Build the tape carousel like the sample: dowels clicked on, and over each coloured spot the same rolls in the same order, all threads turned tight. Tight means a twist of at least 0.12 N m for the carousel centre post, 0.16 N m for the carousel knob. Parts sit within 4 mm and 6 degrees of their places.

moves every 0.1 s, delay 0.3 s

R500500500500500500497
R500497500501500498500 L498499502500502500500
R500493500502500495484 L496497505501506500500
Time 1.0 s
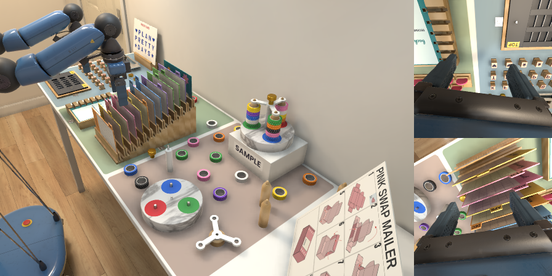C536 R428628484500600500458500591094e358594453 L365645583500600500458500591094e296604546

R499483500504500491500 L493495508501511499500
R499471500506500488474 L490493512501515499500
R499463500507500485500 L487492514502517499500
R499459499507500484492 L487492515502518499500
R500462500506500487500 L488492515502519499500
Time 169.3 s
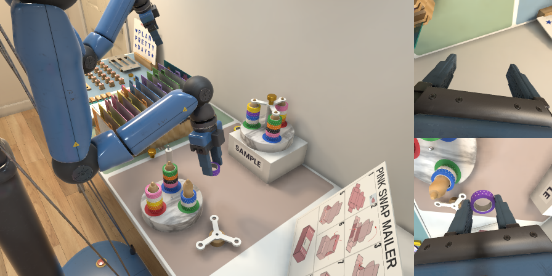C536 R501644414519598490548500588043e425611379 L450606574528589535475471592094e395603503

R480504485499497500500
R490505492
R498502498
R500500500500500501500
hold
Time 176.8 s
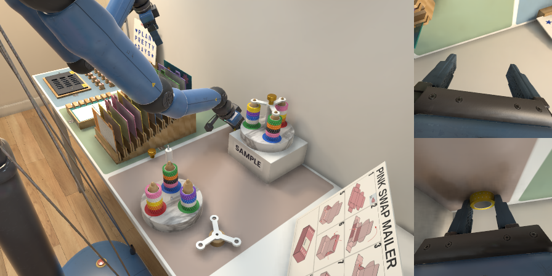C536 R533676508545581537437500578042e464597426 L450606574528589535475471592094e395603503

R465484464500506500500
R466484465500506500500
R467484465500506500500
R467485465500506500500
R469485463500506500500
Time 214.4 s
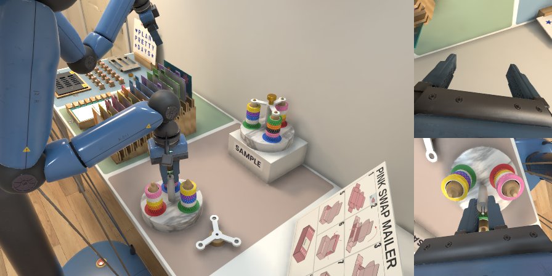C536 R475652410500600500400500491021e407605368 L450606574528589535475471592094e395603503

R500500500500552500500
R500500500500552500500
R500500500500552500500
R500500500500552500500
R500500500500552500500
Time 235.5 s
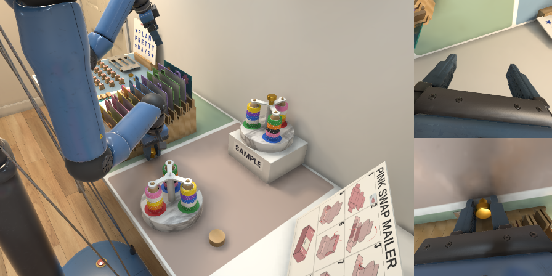C536 R452678468488598517420500440029e435612383 L450606574528589535475471592094e395603503

hold
hold
hold
R500485500
R500469500
R500456499
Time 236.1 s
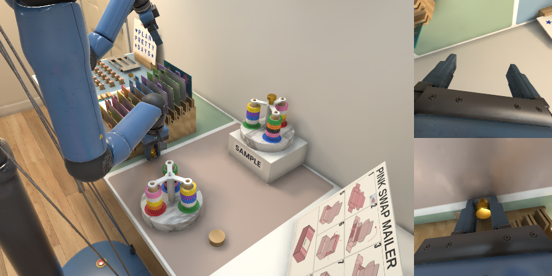C536 R452678468487598517420500440029e435612383 L450606574528589535475471592094e395603503

R501450496500501500500
R504457489500505500500
R506470483499509500500
R508481479499514500500
R510488476500517500500
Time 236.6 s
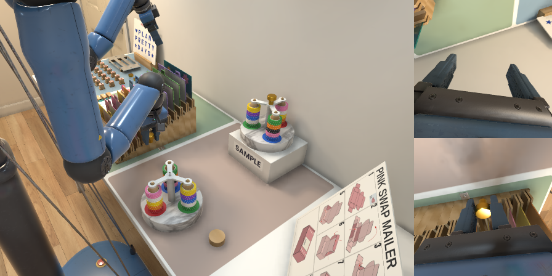C536 R453656466488598518418500443029e434612381 L450606574528589535475471592094e395603503

R511491473500518500500
R511491471500519500500
R511492470500519500500
R512492470500519500500
R512492470500519499500
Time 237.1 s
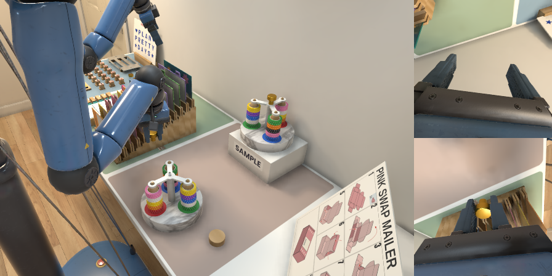C536 R458649452494598520404500471029e429610370 L450606574528589535475471592094e395603503

R512492470499519499500
R511492469499518500500
R511492469500518500500
R512492470500519500500
R512492470499519500500
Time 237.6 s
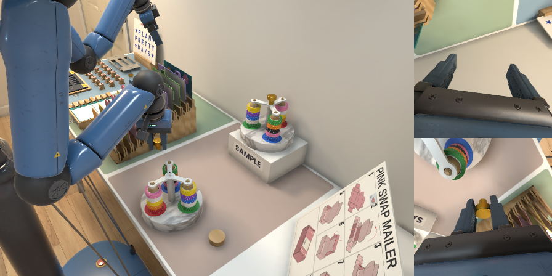C536 R465644435501598521400500507029e417606361 L450606574528589535475471592094e395603503

R512492470499518500500
R511493471500518500500
R509495477500519499500
R507497482499518499500
R506503482499511500500
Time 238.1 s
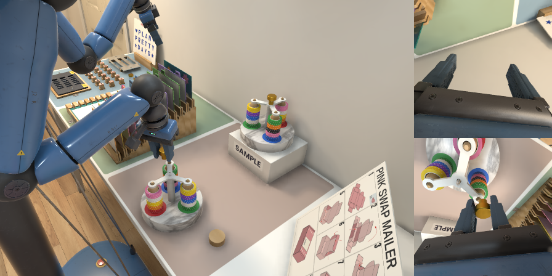C536 R471640419508598519409499542029e403602362 L450606574528589535475471592094e395603503

R507507482500505500500
R504505489
R501501496
hold
hold
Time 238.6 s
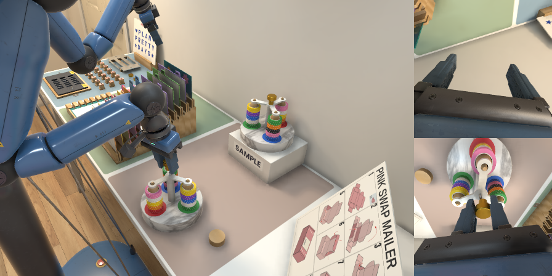C536 R474642410512598517419500558029e396601368 L450606574528589535475471592094e395603503

R500500500
R500502500
R501503500
R501504500
R500504501
R499504500
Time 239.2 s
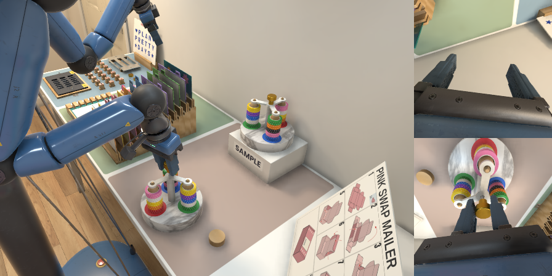C536 R475642409512598517418500558029e396601368 L450606574528589535475471592094e395603503

R500504500
R500503500
R500503500
hold
hold
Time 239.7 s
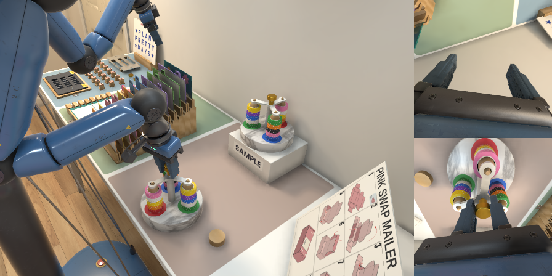C536 R475645410512598517418500558029e396600368 L450606574528589535475471592094e395603503

R500501500500500500511
hold
hold
hold
hold
R500499500
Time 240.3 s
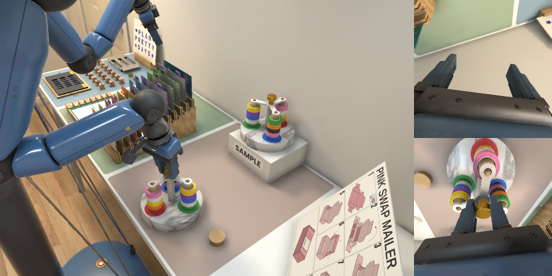C536 R475645410512598517418500558038e395600368 L450606574528589535475471592094e395603503

hold
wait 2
R500500500497500502500
R500500500494500505500
R500501500491500507500
R501501500490500507500
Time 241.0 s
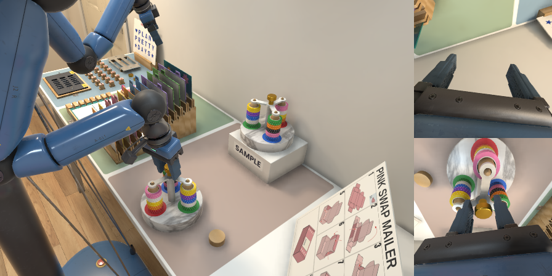C536 R475645410511598515419500558040e397601367 L450606574528589535475471592094e395603503

R501500500492500505500
R500499500495500504500
R499499500497500502500
hold
hold
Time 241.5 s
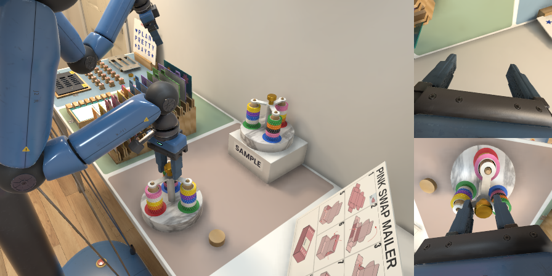C536 R475646410500600501419500558040e408606369 L450606574528589535475471592094e395603503

hold
R500500500500499500500
R500500500500494500500
R500500500500475500500
R500500500500456500500
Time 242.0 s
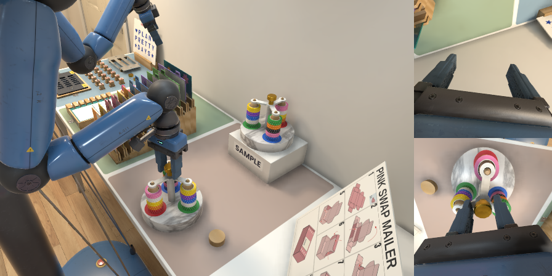C536 R475645410500600500418500557040e409606369 L450606574528589535475471592094e395603503

R500500500500448500500
R500500500500446500500
R500499500500446500500
R500499500500446500500
R500500500500446500500
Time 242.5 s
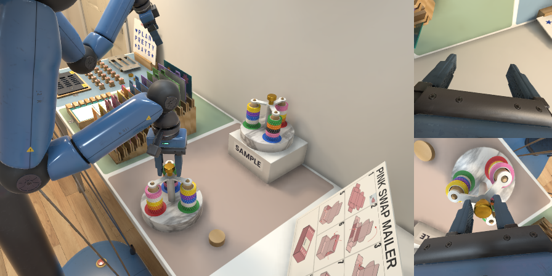C536 R475646410500600500401500484040e409606369 L450606574528589535475471592094e395603503

R500500500500446500500
R500500499500446500500
R500500499500446500500
R500500500500446500500
R500500500500450500482
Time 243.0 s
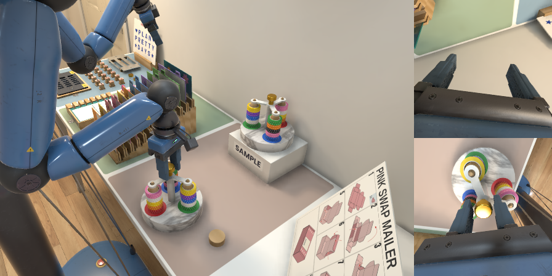C536 R475645410500600500463500407040e409606369 L450606574528589535475471592094e395603503

R500499500500467500500
R500499500500490500500
R500500500500520500500
R500500500500544500500
R500500500500553500500
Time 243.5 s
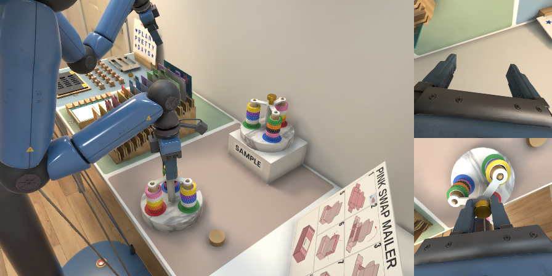C536 R475645410500600500531500405029e409606369 L450606574528589535475471592094e395603503

R500500500500554500492
R500500500500555500500
R500500500500555500500
R500500500500555500500
R500500500500554500500
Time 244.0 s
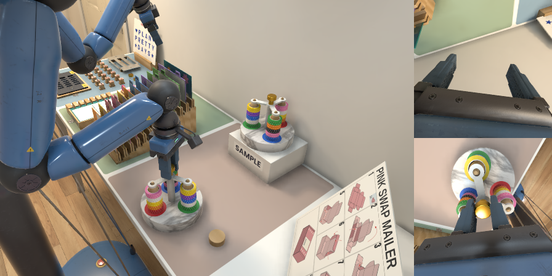C536 R475645410500600500441500419029e409606369 L450606574528589535475471592094e395603503

R500500500500554500500
R500500501500555500500
R500500501500555500500
R500500500500554500500
R500500500500555500500
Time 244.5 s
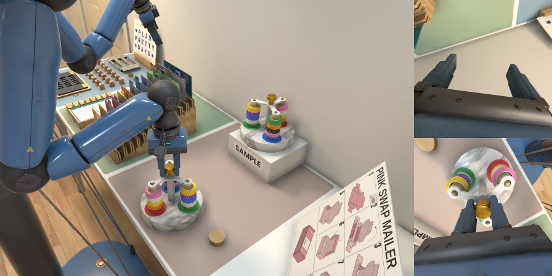C536 R475646410500600500401500511029e409606369 L450606574528589535475471592094e395603503

R500500500500555500500
R500500500500555500500
R501500500500555500500
R501500500500554500500
R501500500500554500500
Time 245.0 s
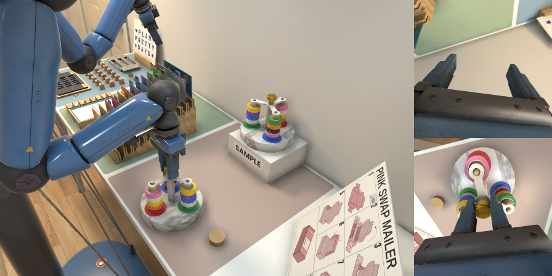C536 R475646410500600500459500591029e409606369 L450606574528589535475471592094e395603503

R501500500500555500500
R501500500500555500500
R500500500500555500500
R500500500500555500500
R500500500500555500500
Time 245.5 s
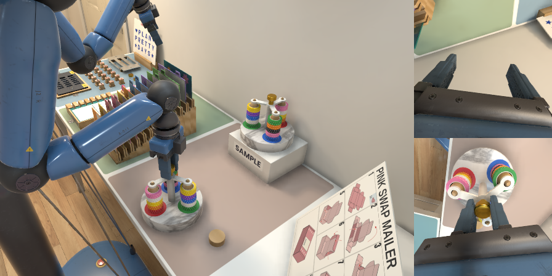C536 R475646410500600500558500581029e409606369 L450606574528589535475471592094e395603503

R500500500500554500500
R500500500500554500500
R500500500500555500500
R500500500500555500500
R500500500500551500500
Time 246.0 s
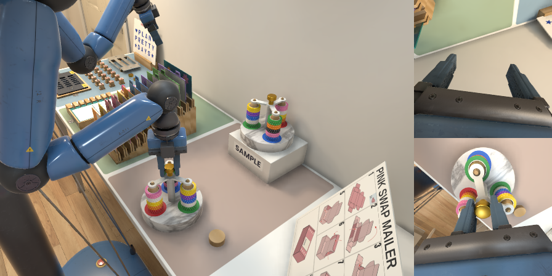C536 R475646410500600500600500491029e409606369 L450606574528589535475471592094e395603503

R500500500500531500500
R500500500500511500500
hold
hold
R500500500500498500511
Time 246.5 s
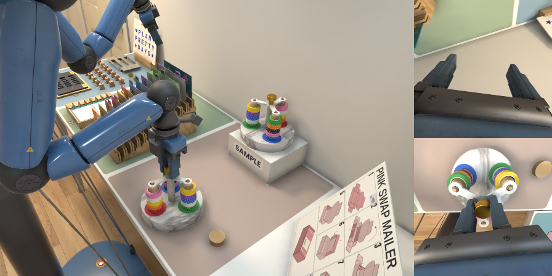C536 R475646410500600500570500429029e409606369 L450606574528589535475471592094e395603503

R500500500500493500500
R500500500500475500500
R500500500500456500500
R500500500500448500500
R500500500500446500500
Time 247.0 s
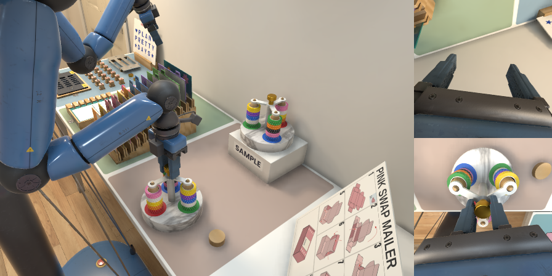C536 R475646410500600500582500442037e409606369 L450606574528589535475471592094e395603503

R500500500500446500500
R500499499500446500500
R500499499500445500500
R499500500500446500500
R499500500500446500500
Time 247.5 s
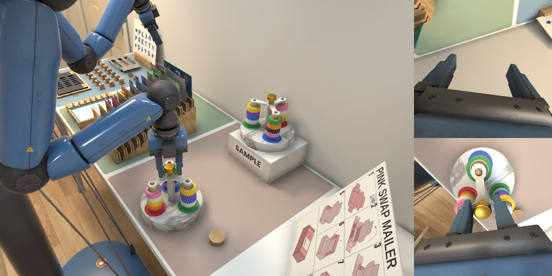C536 R475646410500600500592500539040e409606369 L450606574528589535475471592094e395603503

R500500500500446500500
R500500500500446500500
R500500500499446500500
R500500500499446500500
R500499500500445500500
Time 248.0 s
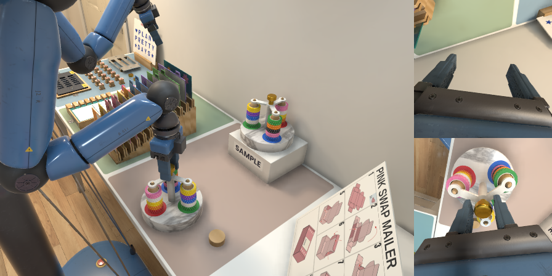C536 R475646410500600500513500599040e408606369 L450606574528589535475471592094e395603503

R500499500500446500500
R500500500500446500500
R500500500500446500500
R500500500500446500500
R500500500500446500500
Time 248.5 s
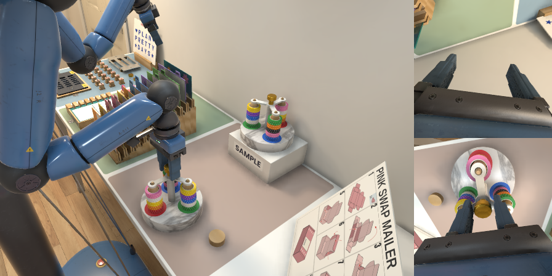C536 R475646410500600500422500562040e409606369 L450606574528589535475471592094e395603503

R500500500500446500500
R500500500500446500500
R500499500500446500500
R500499500500445500500
R500500500500445500500
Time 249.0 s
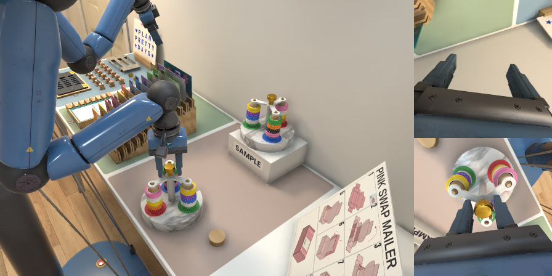C536 R475646410500600500406500465040e409606369 L450606574528589535475471592094e395603503

R500500499500446500500
R500500499500446500500
R500500500500446500500
R500500500500449500482
R500500500500467500500
